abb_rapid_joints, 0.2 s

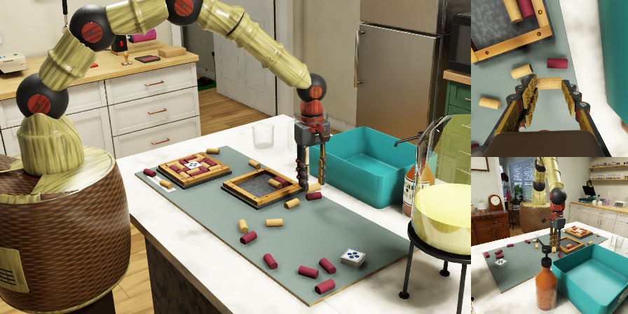R joints 49 42 26 65 0 47 -101, 501 -540 89, 0 -1 -100, 80 -60 1, 44. Torso joints 385. Base. Camera -879 -1191 832, 76 51 -40, 54 -84 -5
MoveAbsJ [48.9,42.1,25.6,64.6,-0.4,46.6,-101.5], vmax, fine, tool0;
g_MoveTo 44.1;
Set_torso [384.8];
Set_base [0.0,0.0,0.0];

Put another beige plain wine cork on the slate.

MoveAbsJ [45.0,38.4,27.7,69.0,-0.3,44.7,-105.7], vmax, fine, tool0;
g_MoveTo 40.3;
Set_base [-0.1,-0.1,0.0];
